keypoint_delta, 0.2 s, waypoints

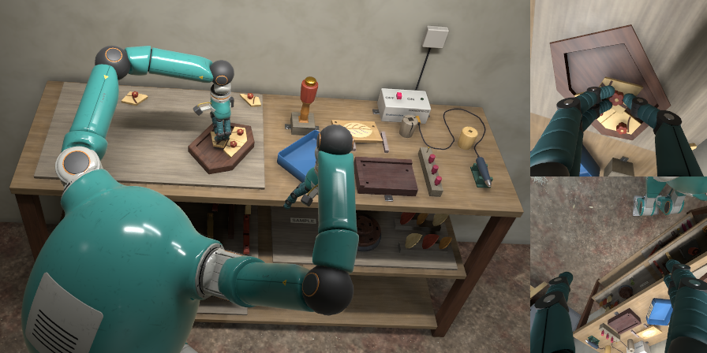R 222 1077 912, 0 100 0, -82 0 57, 126, tips 0 -75 146, 12 74 147, -12 74 147. L -20 1316 1428, 1 100 1, -40 -1 92, 13, tips 0 15 146, 12 -13 146, -12 -16 147. Base. Camera 2190, 7 72 69, 100 -9 0

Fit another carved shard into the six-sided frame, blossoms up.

R500500500 L497510501510499488499499511t500496499i500502500m500505499 B500500500
